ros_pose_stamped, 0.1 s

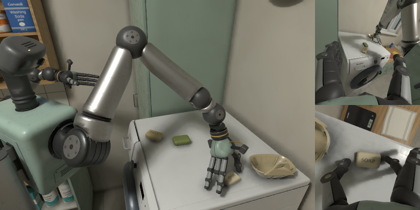R 346 -616 21, -15 -39 -91, -94 35 1, 83, tips 0 -52 145, 23 100 132, 0 49 146, -23 102 130. L 387 120 244, 20 -97 -11, -94 -22 25, 126, tips 0 76 145, 23 -74 147, 0 -74 147, -23 -74 147. Camera -184 -647 550, 76 47 -45, 51 -86 -3
right_pose: {position: {x: 0.3462, y: -0.6161, z: 0.0207}, orientation: {x: 0.557, y: -0.802, z: 0.121, w: 0.180}}
right_gripper: {position: 0.0827}
right_thumb: {thumb_x: 0.0000, thumb_y: -0.0515, thumb_z: 0.1448}
right_index: {index_x: 0.0230, index_y: 0.0999, index_z: 0.1316}
right_middle: {middle_x: 0.0000, middle_y: 0.0489, middle_z: 0.1464}
right_ring: {ring_x: -0.0230, ring_y: 0.1023, ring_z: 0.1295}
left_pose: {position: {x: 0.3872, y: 0.1204, z: 0.2445}, orientation: {x: 0.630, y: -0.396, z: 0.461, w: 0.484}}
left_gripper: {position: 0.1261}
left_thumb: {thumb_x: 0.0000, thumb_y: 0.0758, thumb_z: 0.1449}
left_index: {index_x: 0.0230, index_y: -0.0741, index_z: 0.1465}
left_middle: {middle_x: 0.0000, middle_y: -0.0741, middle_z: 0.1465}
left_ring: {ring_x: -0.0230, ring_y: -0.0741, ring_z: 0.1465}

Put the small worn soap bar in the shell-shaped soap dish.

right_pose: {position: {x: 0.3463, y: -0.6161, z: 0.0209}, orientation: {x: 0.557, y: -0.802, z: 0.121, w: 0.179}}
right_gripper: {position: 0.0707}
right_thumb: {thumb_x: 0.0000, thumb_y: -0.0415, thumb_z: 0.1448}
right_index: {index_x: 0.0230, index_y: 0.1019, index_z: 0.1296}
right_middle: {middle_x: 0.0000, middle_y: 0.0399, middle_z: 0.1464}
right_ring: {ring_x: -0.0230, ring_y: 0.1021, ring_z: 0.1294}
left_pose: {position: {x: 0.3875, y: 0.1206, z: 0.2444}, orientation: {x: 0.630, y: -0.396, z: 0.461, w: 0.484}}
